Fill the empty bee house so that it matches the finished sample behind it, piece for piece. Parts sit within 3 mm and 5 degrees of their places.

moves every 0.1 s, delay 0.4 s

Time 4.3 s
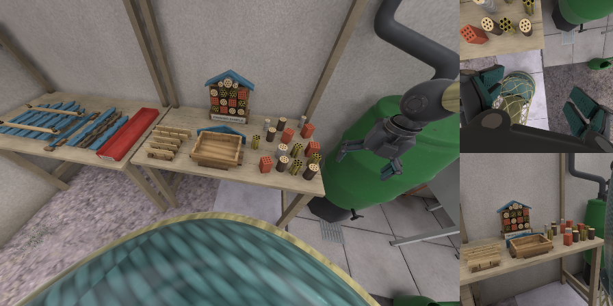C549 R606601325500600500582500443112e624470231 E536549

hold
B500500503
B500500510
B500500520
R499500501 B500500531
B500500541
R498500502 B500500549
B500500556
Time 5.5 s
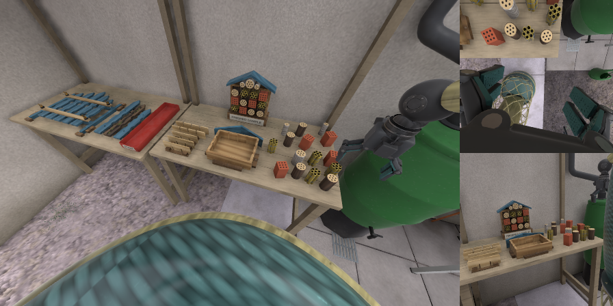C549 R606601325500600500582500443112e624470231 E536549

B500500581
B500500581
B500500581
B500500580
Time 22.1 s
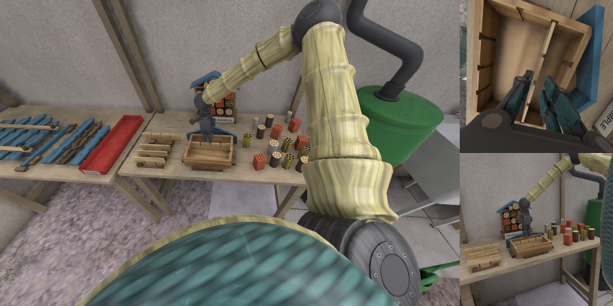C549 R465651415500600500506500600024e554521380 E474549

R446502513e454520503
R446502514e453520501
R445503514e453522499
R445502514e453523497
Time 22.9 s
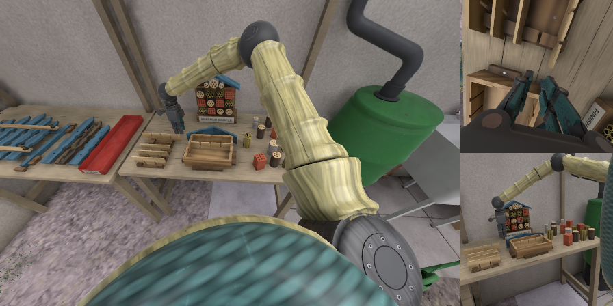C549 R420649426501600499506501600024e516536381 E474549

R458508511
R470510508
R482511505501500501500
R492509503
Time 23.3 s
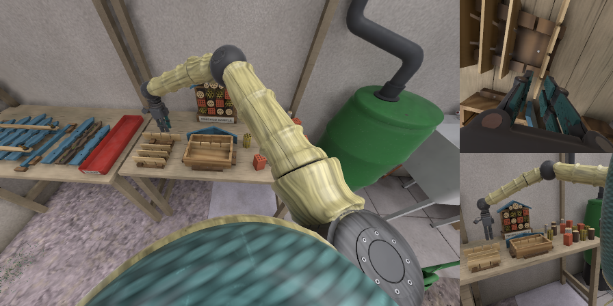C549 R397651432501600499505501600024e494549376 E474549

hold
hold
hold
hold
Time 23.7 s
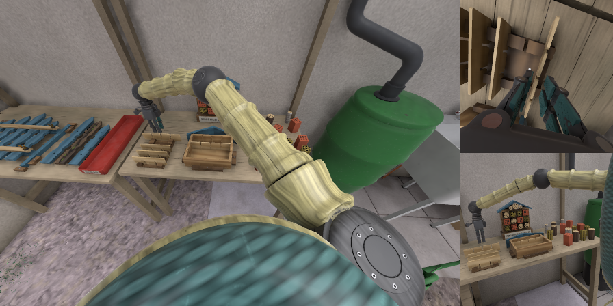C549 R388655434501600499505501600024e484558373 E474549

hold
hold
R500500500
hold
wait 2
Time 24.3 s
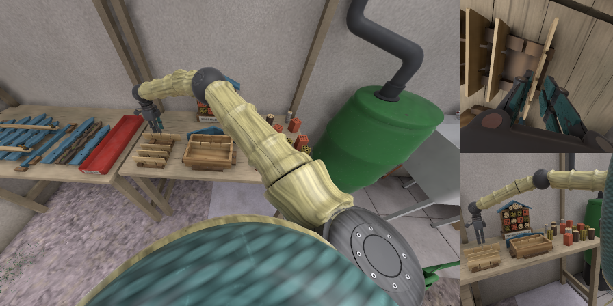C549 R388655434500600500505500600024e483559373 E474549

R500506500
R500513501
R500517501
R500517501
R501516500e499513501
R500516499e500514501
R500512500
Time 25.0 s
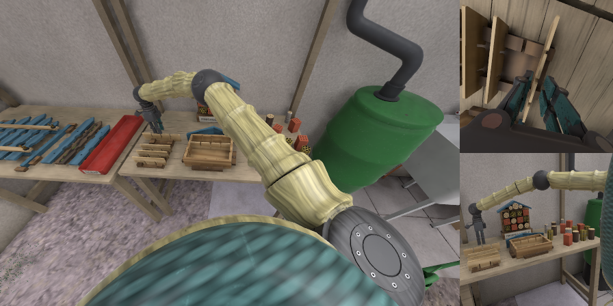C549 R388659435500600500505500600024e482562373 E474549

R500508500
hold
hold
R500499500500500500476
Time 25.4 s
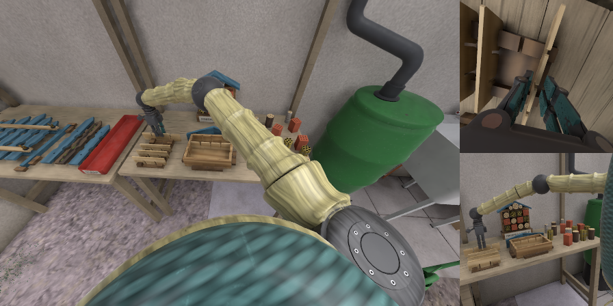C549 R388665435500600500505500600024e482566373 E474549

hold
hold
hold
hold
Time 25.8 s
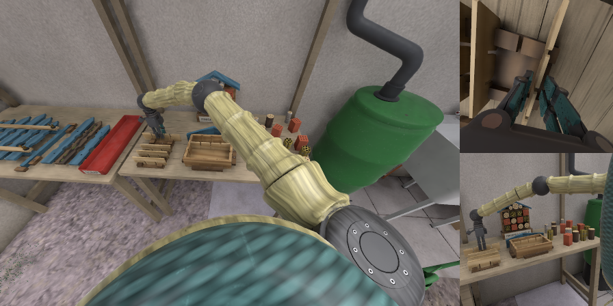C549 R388668435500600500505500600024e482568373 E474549

hold
R500488500
R500475499
R502461499
R507455496
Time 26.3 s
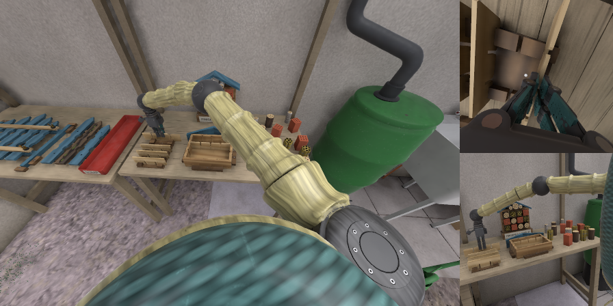C549 R388668435500600500505500600005e482568373 E474549

R521459491
R535469483e544453512
R546481479e552458513
R549489478e551463510
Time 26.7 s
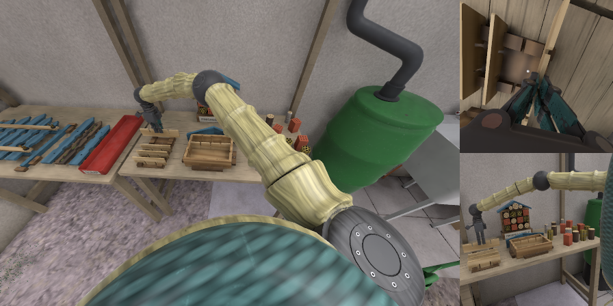C549 R389656434500600500505500600005e483561373 E474549

R549495478e548468507
R549498477e546471504
R550500476e545475503
R550500478e545477501
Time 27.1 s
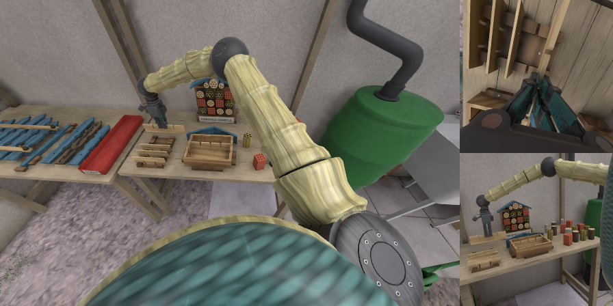C549 R404644427500600501505499600005e500541377 E474549

R550500478499500500500e546479499
R550501477500500501500e546481498
R549500477
R550500477499500501500
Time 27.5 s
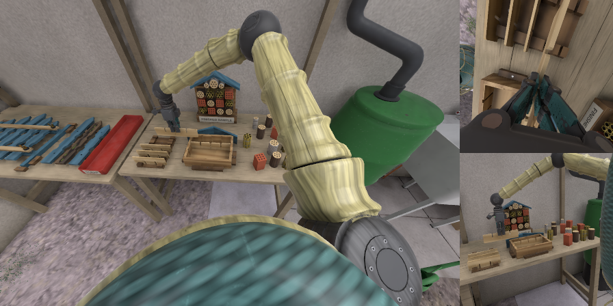C549 R425643418500600500505500600005e520528380 E474549

R549502477499500501500
R547504479499500501500e543491494
R542507482e537495495
R534509485e527497496
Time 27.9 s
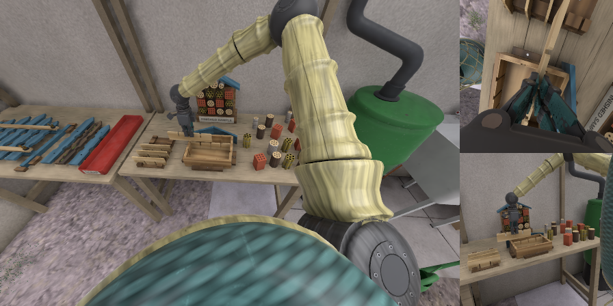C549 R446643408498600501505499600005e540518379 E474549

R521510489e514499499
R510509494e505501500
R504506498e501502501
Re501501500
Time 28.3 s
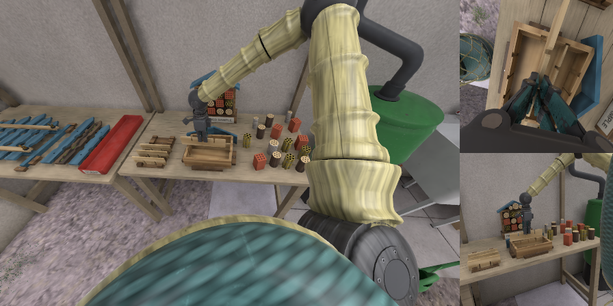C549 R465645400496600500505500600005e557513376 E474549

R500499500
hold
hold
hold
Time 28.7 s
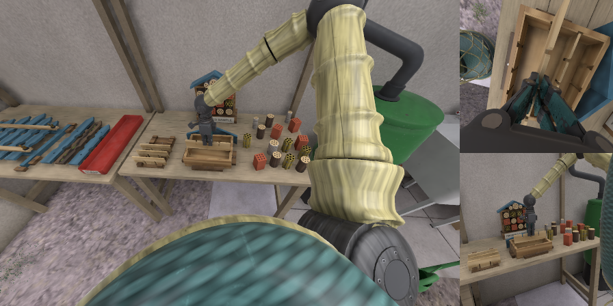C549 R470649398496600500505501600005e562513376 E474549

hold
hold
hold
hold
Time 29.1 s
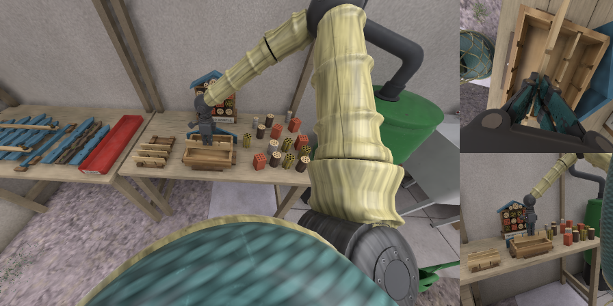C549 R470648398496600500505501600005e561513376 E474549

R500502499501500500500
R500505499
R500507499
R500506500
R501505500
R501505500
R501505499
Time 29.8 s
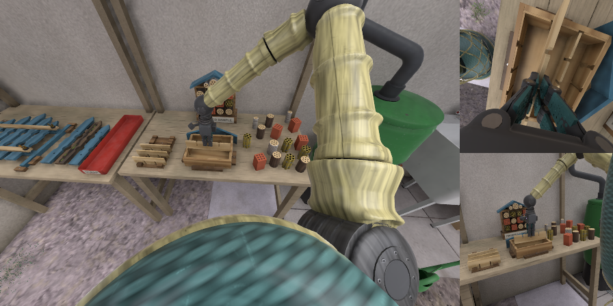C549 R470650398496600500505500600005e560514376 E474549

R499505499500500499500
R499507499500500498500
R498509500500500497500e490505504
R498511500
